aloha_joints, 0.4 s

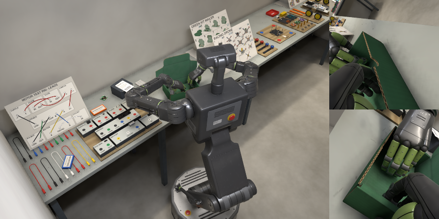R joints 67 43 -72 85 102 -67 -54, 496 -149 877, 0 0 -100, 5 100 0, 11, tips 15 34 122, 20 59 123, 5 61 122, -13 60 120, -27 63 109. L joints 76 31 -91 95 87 -43 -38, 481 -3 868, 25 -4 -97, 6 100 -2, 56, tips 13 -13 124, 20 -85 125, 4 -84 125, -13 -86 122, -26 -84 110. Torso joints 410. Base. Camera -917 671 2212, 67 -27 -69, -41 -91 -3
[1.318, 0.534, -1.584, 1.651, 1.520, -0.757, -0.665, 0.59, 0.013, -0.013, 0.124, 0.020, -0.085, 0.125, 0.004, -0.084, 0.125, -0.013, -0.086, 0.122, -0.026, -0.084, 0.110, 1.163, 0.751, -1.253, 1.477, 1.786, -1.162, -0.951, 0.11, 0.015, 0.034, 0.122, 0.020, 0.059, 0.123, 0.005, 0.061, 0.122, -0.013, 0.060, 0.120, -0.027, 0.063, 0.109, 0.410, 0.000, 0.000, 0.000]

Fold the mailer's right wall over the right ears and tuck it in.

[1.306, 0.530, -1.594, 1.634, 1.517, -0.758, -0.675, 0.62, 0.015, -0.010, 0.124, 0.021, -0.084, 0.125, 0.004, -0.085, 0.125, -0.013, -0.086, 0.122, -0.027, -0.088, 0.109, 1.165, 0.735, -1.271, 1.468, 1.762, -1.167, -0.931, 0.00, 0.019, 0.061, 0.111, 0.020, 0.047, 0.118, 0.005, 0.059, 0.122, -0.012, 0.059, 0.119, -0.027, 0.063, 0.109, 0.410, 0.000, 0.000, 0.000]
